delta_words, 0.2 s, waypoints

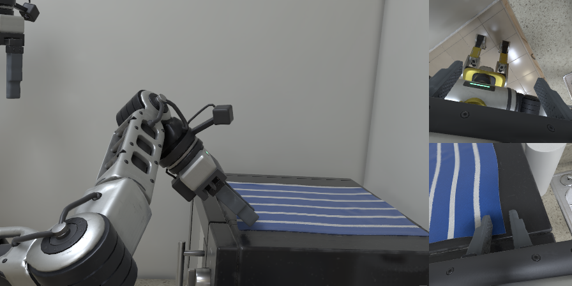R 65 239 812, 76 65 8, 11 0 -99, 27. L -369 93 956, 0 100 0, 78 0 -62, 110. Camera 536, 1 17 99, 100 -7 0

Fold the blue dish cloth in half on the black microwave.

R right 5 down 12 away 1 tipaway 0 L right 0
